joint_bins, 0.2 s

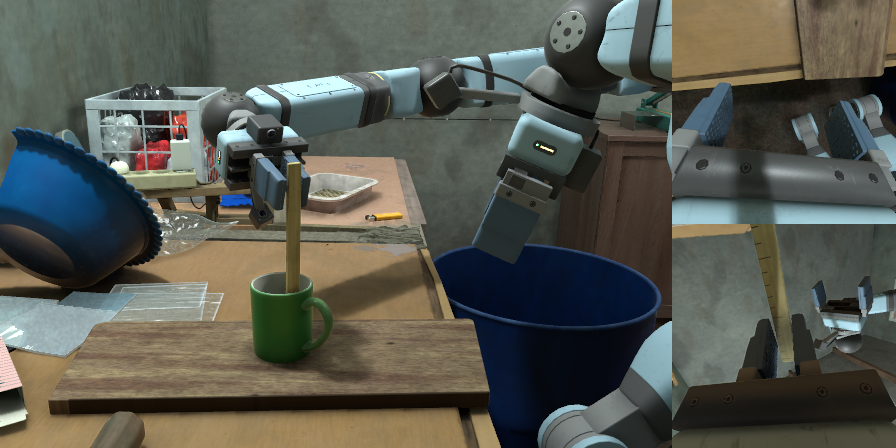R joints 83 7 -86 41 -25 76 -89, 752 46 228, -33 89 -30, -94 -34 0, 19. L joints 104 50 -102 115 -94 70 -141, 573 213 229, 30 -16 -94, -47 -88 0, 94. Torso joints 218. Camera 827 755 404, -17 -94 -29, -98 18 1

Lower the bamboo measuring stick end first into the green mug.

128 128 128 128 128 128 128 85 128 128 128 128 128 128 128 254 128
